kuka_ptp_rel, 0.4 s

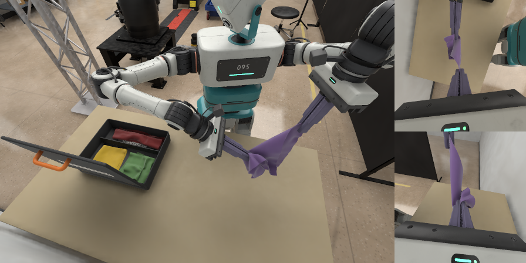R joints 106 56 -97 110 -56 44 -28, 480 -56 281, 21 77 -60, 96 -29 -4, 2. L joints 117 21 -78 73 113 -110 -27, 468 84 393, 2 -12 -99, -100 -3 -2, 2. Torso joints 395. Base. Camera 746 -230 780, -61 4 -79, 10 99 -2

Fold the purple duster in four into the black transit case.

R: PTP_REL {A1 -3.70, A2 0.28, A3 0.08, A4 2.71, A5 -0.81, A6 -7.19, A7 -1.96}
R: GRIP(4.0)
L: PTP_REL {A1 8.26, A2 -9.62, A3 -13.26, A4 -9.82, A5 3.16, A6 -4.70, A7 -6.44}
L: GRIP(0.3)
